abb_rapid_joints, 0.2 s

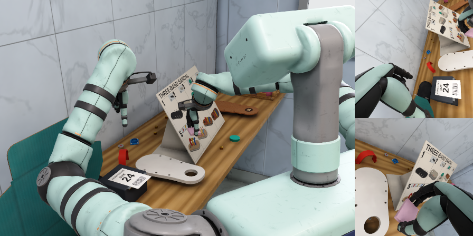R joints 106 46 -94 75 -129 76 -128, 672 -148 195, 0 0 -100, 97 -24 0, 41, tips 13 11 104, 20 65 106, 6 64 106. L joints 82 34 -23 91 98 -139 90, 589 119 329, 0 0 -100, -99 14 0, 61, tips 13 11 103, 13 -89 104, 5 -37 63. Torso joints 219. Base. Camera -252 374 695, 82 -41 -40, -46 -89 -2
T_ROB_R: MoveAbsJ [106.2,46.3,-93.8,74.8,-129.2,75.6,-128.1], vmax, fine, tool0;
T_ROB_R: g_MoveTo 41.1;
T_ROB_R: Set_thumb [12.7,10.9,104.5];
T_ROB_R: Set_index [19.6,64.7,105.5];
T_ROB_R: Set_middle [5.8,64.5,105.6];
T_ROB_L: MoveAbsJ [82.1,34.1,-22.6,91.1,98.0,-138.7,89.9], vmax, fine, tool0;
T_ROB_L: g_MoveTo 60.9;
T_ROB_L: Set_thumb [12.8,10.6,103.2];
T_ROB_L: Set_index [13.2,-88.9,103.9];
T_ROB_L: Set_middle [4.7,-36.9,62.9];
Set_torso [219.3];
Set_base [0.0,0.0,0.0];

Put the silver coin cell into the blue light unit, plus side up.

T_ROB_R: MoveAbsJ [106.3,46.4,-93.9,75.1,-129.3,75.8,-127.9], vmax, fine, tool0;
T_ROB_R: g_MoveTo 26.5;
T_ROB_R: Set_thumb [13.7,20.0,103.5];
T_ROB_R: Set_index [19.1,60.8,105.1];
T_ROB_R: Set_middle [5.6,59.1,104.5];
T_ROB_L: MoveAbsJ [82.1,34.4,-22.7,91.4,98.3,-138.8,90.1], vmax, fine, tool0;
T_ROB_L: g_MoveTo 60.5;
T_ROB_L: Set_thumb [12.7,10.3,103.3];
T_ROB_L: Set_index [13.5,-89.0,104.2];
T_ROB_L: Set_middle [4.7,-36.9,62.8];
Set_base [35.1,-44.3,-0.5];
